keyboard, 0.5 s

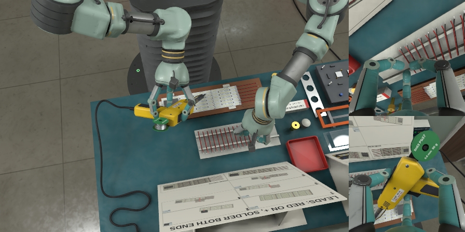R -27 777 332, -6 72 -69, -90 26 36, 63, tips 0 -42 146, 33 18 146, -34 20 146. L 232 927 322, 0 100 0, -98 0 -18, 13, tips 0 14 133, 12 -7 133, -13 -8 133. Base. Camera 951, -2 92 38, 100 2 0

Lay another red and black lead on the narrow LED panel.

R> x15 L> d2 f9 w1
